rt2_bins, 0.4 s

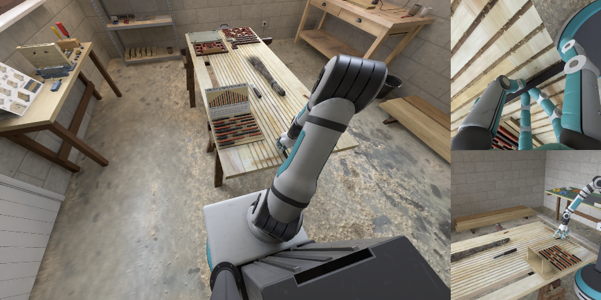R 422 -311 778, 9 -3 -100, 1 100 -3, 11, tips 0 -13 146, 89 -29 145, 7 11 146, -9 11 145, -90 -29 145. Base. Head -15 56. Camera 10 167 1538, 54 -14 -83, -26 -97 0

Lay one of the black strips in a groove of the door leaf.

0 128 125 122 128 129 129 255 128 128 128 128 128 128 128 128 128 128 128 128 128 128 128 128 128 128 128 128
